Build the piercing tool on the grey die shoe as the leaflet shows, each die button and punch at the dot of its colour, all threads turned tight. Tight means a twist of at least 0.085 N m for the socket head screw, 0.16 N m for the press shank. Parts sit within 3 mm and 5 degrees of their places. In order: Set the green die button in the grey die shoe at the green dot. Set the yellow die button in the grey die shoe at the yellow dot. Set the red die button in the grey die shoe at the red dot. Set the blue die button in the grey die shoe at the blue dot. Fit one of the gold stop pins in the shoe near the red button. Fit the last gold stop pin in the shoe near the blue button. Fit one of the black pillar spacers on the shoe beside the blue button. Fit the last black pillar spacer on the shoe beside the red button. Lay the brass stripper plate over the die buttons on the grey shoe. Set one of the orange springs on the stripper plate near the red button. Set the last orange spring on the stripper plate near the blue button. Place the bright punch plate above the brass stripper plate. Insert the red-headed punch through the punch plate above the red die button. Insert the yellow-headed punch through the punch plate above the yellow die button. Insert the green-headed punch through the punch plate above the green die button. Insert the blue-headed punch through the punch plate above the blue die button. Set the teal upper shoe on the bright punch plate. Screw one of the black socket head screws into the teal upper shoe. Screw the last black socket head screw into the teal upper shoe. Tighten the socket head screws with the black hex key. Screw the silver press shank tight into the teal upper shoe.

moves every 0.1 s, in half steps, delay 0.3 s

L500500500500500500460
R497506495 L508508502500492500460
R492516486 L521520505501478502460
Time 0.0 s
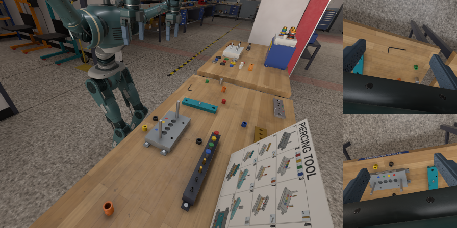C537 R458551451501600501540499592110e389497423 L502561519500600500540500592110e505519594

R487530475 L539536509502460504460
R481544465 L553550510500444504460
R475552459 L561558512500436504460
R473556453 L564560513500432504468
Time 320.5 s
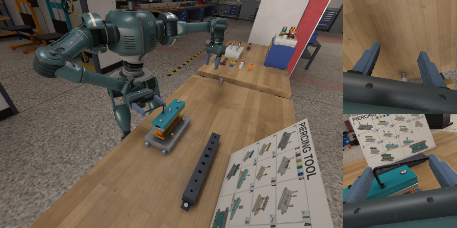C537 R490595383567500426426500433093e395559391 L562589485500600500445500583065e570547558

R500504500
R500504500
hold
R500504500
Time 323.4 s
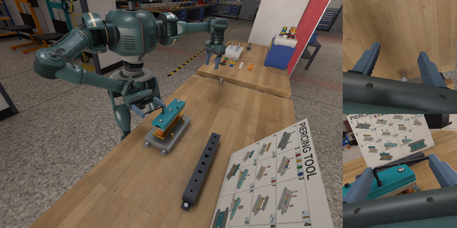C537 R489597382566500425425501434093e395560391 L562589485500600500445500583065e570547558

R495498507498526501500
R495500507500526500500
R496500505500522500500
R497498504500520500500
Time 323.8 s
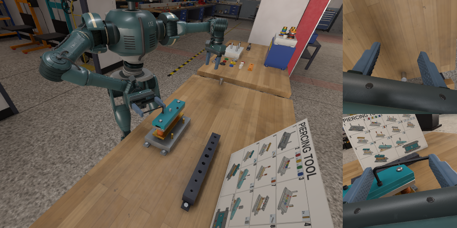C537 R488597383558499418418501442093e399562391 L562589485500600500445500583065e570547558

R499500503500518500500
R499500503497514499500
hold
R502500499500498500500
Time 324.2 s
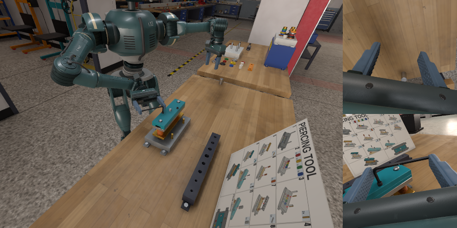C537 R487597384544500410410501456093e406567392 L562589485500600500445500583065e570547558

hold
hold
hold
hold
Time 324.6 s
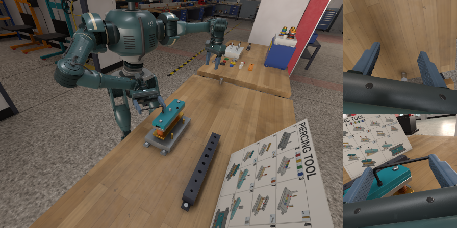C537 R487597385542500409409501458093e408568392 L562589485500600500445500583065e570547558

R502500499500498500500
R501500497500494500500
R501498497500494500500
R502494499503496501500
R504490503514498506500
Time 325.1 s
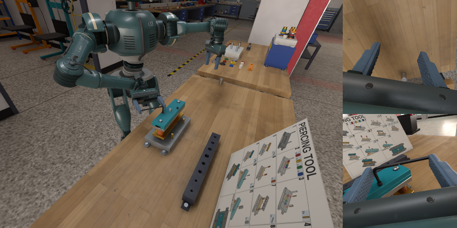C537 R487597385543500410410500457093e408568392 L562589485500600500445500583065e570547558

R504490507528500514500
R506496515546502523500
R509502525558504528500
R513502536565508531500
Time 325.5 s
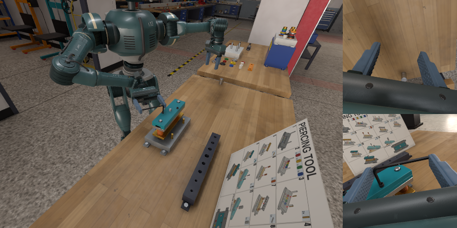C537 R488596385545508411411501454093e406566391 L562589485500600500445500583065e570547558

R515504544565512531500
R517504552565518528500
R518504559565526524500e563486507
R522502566560538518500e577468513
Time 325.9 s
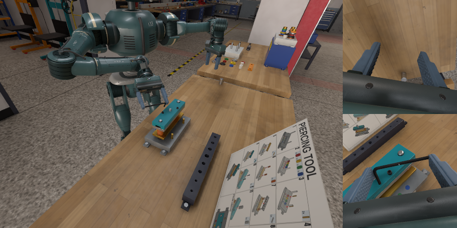C537 R490596391536553423409501458093e406560391 L562589485500600500445500583065e570547558

R525498571551548511500e580456518
R525496571541558505500e573450522 Le499498498
R524496566532566501500e566448526
R525496559522570499500e555446527
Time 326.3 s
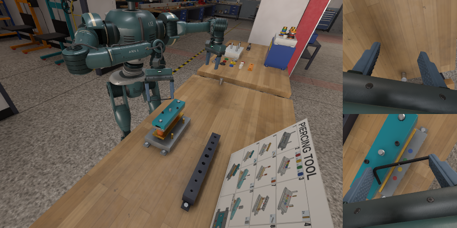C537 R494596404511587451402501480093e420556392 L562589485500600500445500583065e570547558

R524498553516570496500e550448530
R521498548511572494500e544474526
R519498544507574496500e536500521
R517500541507574496500e532492521
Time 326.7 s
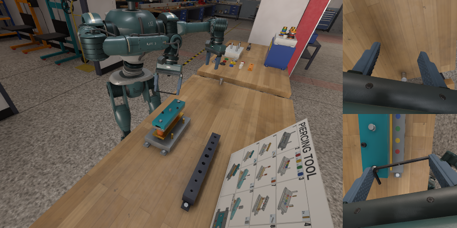C537 R500596418491595471404500529093e435545398 L562589485500600500445500583065e570547558

R516502539504574495500e528480522
R516502534502574495500e523490517
R515504533502574495500e515504510
R514504531503572494500e510508506
